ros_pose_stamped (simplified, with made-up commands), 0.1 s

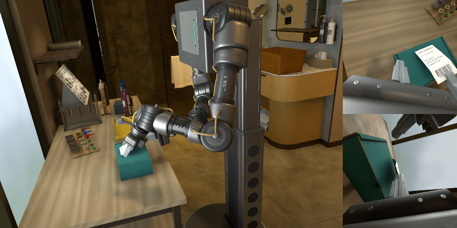R 391 -4 123, 99 0 -14, 14 0 99, 0. L 472 108 127, 47 -33 -82, -57 -82 0, 0. Base. Camera 501 1094 641, -22 -91 -35, -96 26 -9
right_pose: {position: {x: 0.3910, y: -0.0044, z: 0.1228}, orientation: {x: 0.532, y: 0.535, z: 0.464, w: 0.464}}
right_gripper: {position: 0.0001}
left_pose: {position: {x: 0.4723, y: 0.1079, z: 0.1268}, orientation: {x: 0.911, y: -0.284, z: 0.287, w: 0.089}}
left_gripper: {position: 0.0000}
base: {forward: 0.0000, left: 0.0000, turn_left: 0.000}

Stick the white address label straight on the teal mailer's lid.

right_pose: {position: {x: 0.3917, y: -0.0034, z: 0.1104}, orientation: {x: 0.532, y: 0.535, z: 0.464, w: 0.464}}
right_gripper: {position: 0.0003}
left_pose: {position: {x: 0.4808, y: 0.0545, z: 0.1255}, orientation: {x: 0.910, y: -0.284, z: 0.288, w: 0.089}}
left_gripper: {position: 0.0002}
